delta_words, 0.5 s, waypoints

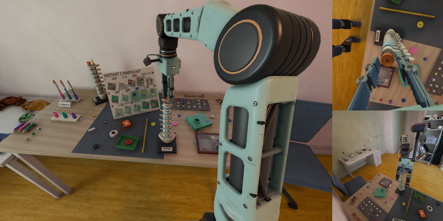R 7 334 519, 0 100 0, -42 0 91, 38. Base. Camera 702, 0 63 78, 100 0 0

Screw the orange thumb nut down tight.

R right 0 ccw 16 close 14
